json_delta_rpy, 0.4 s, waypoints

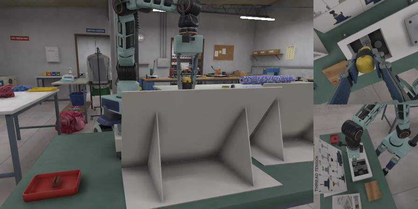R 519 -81 241, 0 0 -100, -65 -76 0, 30. Base. Camera 960 -654 318, -71 68 -20, 69 72 0

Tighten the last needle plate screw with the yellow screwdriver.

{"arm": {"position": {"x": -0.5, "y": -0.2, "z": -3.0}, "rotation": {"roll": 0.0, "pitch": 0.1, "yaw": -8.9}, "grip": 0.01}, "base": {"forward": -0.1, "left": 0.0, "turn_left": 0.0}}
